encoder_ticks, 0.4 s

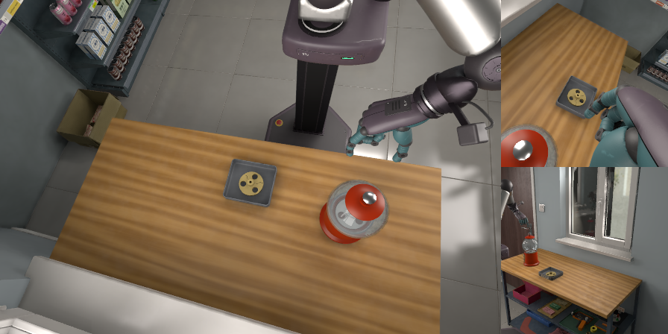R joints 1 29 47 96 129 -87 -25, 487 154 412, 24 8 -97, -1 -100 -9, 50, tips 15 3 124, 15 91 125, 6 44 74, -10 40 66, -21 39 59. Torso joints 839. Base. Camera 735 27 939, -31 -20 -93, -23 96 -14
2057,2372,2582,3135,3516,1062,1760,50,15,3,124,15,91,125,6,44,74,-10,40,66,-21,39,59,839,0,0,2048

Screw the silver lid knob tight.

2069,2346,2589,3158,3524,1076,1770,50,15,3,125,15,91,125,6,44,74,-10,40,66,-22,40,59,839,0,0,2048
